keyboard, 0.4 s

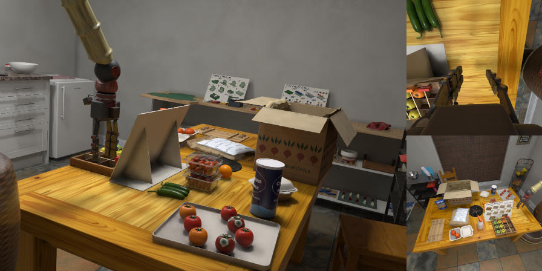R -299 367 1190, 0 100 0, -44 0 -90, 62. Base. Camera 1302, 2 22 97, 99 -11 0

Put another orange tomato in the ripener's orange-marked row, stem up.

> d75 f7 s56
